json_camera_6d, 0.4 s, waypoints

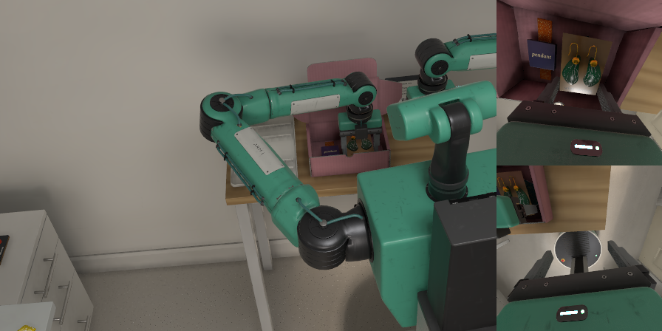R 457 -99 1713, 14 72 68, 98 -18 -1, 110. L 308 -44 1870, 12 72 68, 99 -9 -9, 74. Base. Camera 1347, -13 -72 -69
{"right": {"position": [0.457, -0.099, 1.713], "rotation": [-0.120, -0.673, 0.730, 0.983, -0.181, -0.005], "gripper": 0.110}, "left": {"position": [0.308, -0.044, 1.870], "rotation": [0.006, -0.690, 0.723, 0.992, -0.086, -0.091], "gripper": 0.074}, "base": [0.000, 0.000, 0.000]}

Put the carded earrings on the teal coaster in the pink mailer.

{"right": {"position": [0.457, -0.099, 1.712], "rotation": [-0.120, -0.674, 0.729, 0.983, -0.181, -0.005], "gripper": 0.110}, "left": {"position": [0.314, -0.018, 1.894], "rotation": [0.006, -0.692, 0.722, 0.992, -0.087, -0.092], "gripper": 0.072}, "base": [0.000, 0.000, 0.000]}
